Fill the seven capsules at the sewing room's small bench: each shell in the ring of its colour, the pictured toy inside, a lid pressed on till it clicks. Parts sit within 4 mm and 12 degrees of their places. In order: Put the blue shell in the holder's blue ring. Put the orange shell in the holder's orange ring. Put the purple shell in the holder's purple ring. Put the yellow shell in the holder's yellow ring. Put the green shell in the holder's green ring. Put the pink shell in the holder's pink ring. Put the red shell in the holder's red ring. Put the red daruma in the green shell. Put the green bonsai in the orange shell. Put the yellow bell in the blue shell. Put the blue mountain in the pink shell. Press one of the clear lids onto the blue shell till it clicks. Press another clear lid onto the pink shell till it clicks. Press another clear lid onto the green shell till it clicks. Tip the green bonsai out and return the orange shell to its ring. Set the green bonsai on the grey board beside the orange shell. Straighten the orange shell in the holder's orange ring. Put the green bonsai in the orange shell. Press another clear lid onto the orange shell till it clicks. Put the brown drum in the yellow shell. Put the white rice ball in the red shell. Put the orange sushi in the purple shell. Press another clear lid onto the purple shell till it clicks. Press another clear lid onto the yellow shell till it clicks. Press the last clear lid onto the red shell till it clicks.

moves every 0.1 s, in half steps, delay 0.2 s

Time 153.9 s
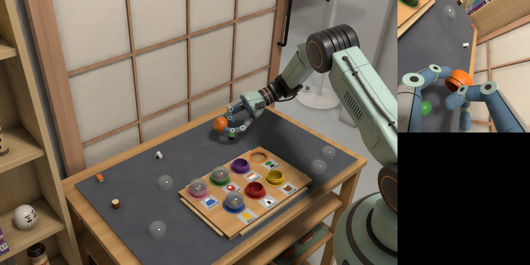C535 R520689532415544470450456574042t500470645i484491610m469522647e582602486

R493488498510500469500
R493488498512500468500
R493488498512500468500
R493488498511500471500
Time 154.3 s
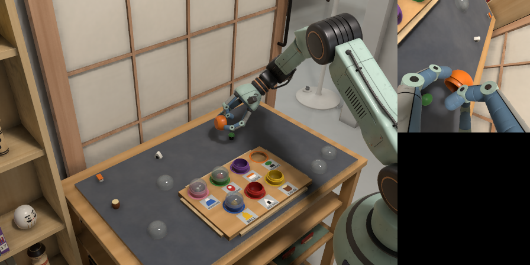C535 R520688532426562473441461571042t500470645i484491610m469522647e580596481

R493488498511500471500
R493490498510500469500
R492490496510500469500
R492490496510500469500
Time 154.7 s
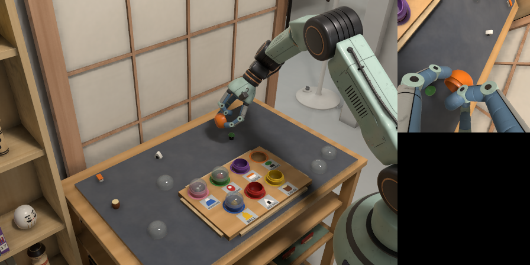C535 R519686532443579479434470568042t500470645i484491610m469522647e576590474

R493490498512500468500
R493490498512500468500
R492490496511502471500
R505496490508510474500
